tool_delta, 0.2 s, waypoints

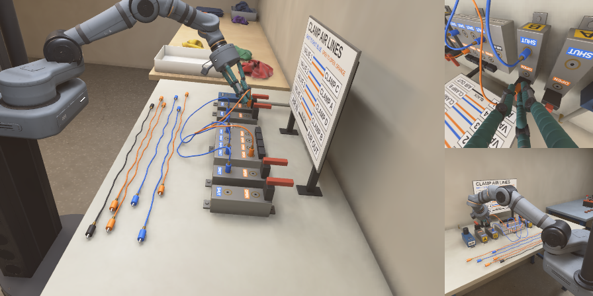R 129 431 1004, 53 72 -45, -54 70 47, 17. Base. Camera 1362, 5 54 84, 100 -10 0

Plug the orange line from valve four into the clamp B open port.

R501509508501501499483 B500500500
